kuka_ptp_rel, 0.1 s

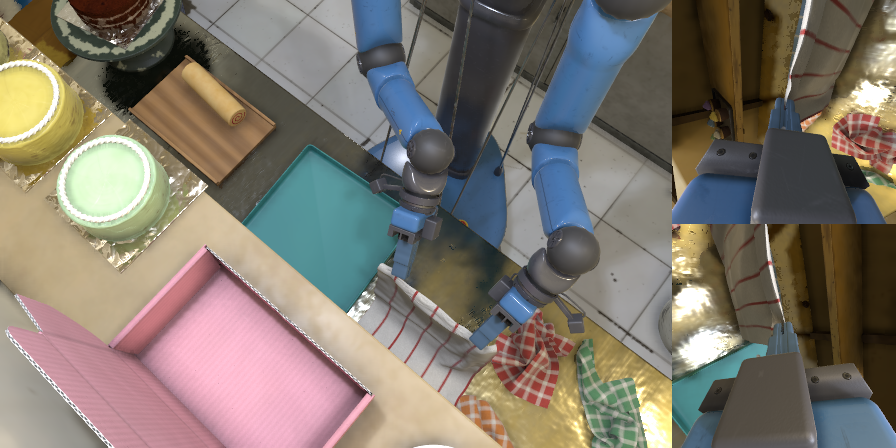R joints -46 11 111 -24 -77 -45, 516 116 1073, 74 21 -64, 67 -14 73, 2. L joints 21 3 123 26 -85 -116, 552 293 1074, 71 -20 -68, -67 13 -73, 2. Torso joints 766. Base. Camera 769 198 2078, -25 -22 -94, -53 85 -5

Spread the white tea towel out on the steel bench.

R: PTP_REL {A1 -0.37, A2 -0.33, A3 -0.09, A4 1.04, A5 -1.12, A6 0.86}
R: GRIP(4.3)
L: PTP_REL {A1 0.32, A2 -0.70, A3 0.13, A4 -0.68, A5 -1.20, A6 -0.39}
L: GRIP(3.6)
